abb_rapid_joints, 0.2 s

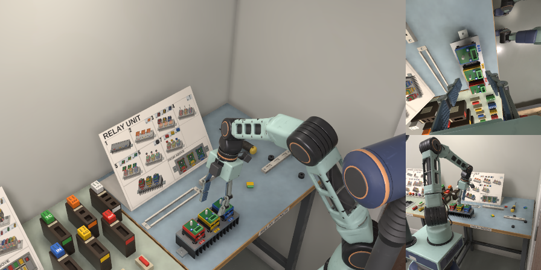R joints -40 27 -40 107 39 59 64, 476 140 144, -3 26 -96, -99 -11 0, 70. Torso joints 365. Base. Camera -337 883 1382, 58 -49 -65, -62 -78 4
MoveAbsJ [-40.5,27.1,-40.1,107.5,38.8,58.6,64.2], vmax, fine, tool0;
g_MoveTo 70.2;
Set_torso [365.3];
Set_base [0.0,0.0,0.0];

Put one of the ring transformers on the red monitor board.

MoveAbsJ [-36.5,27.5,-39.4,105.1,36.7,62.2,56.9], vmax, fine, tool0;
g_MoveTo 36.2;
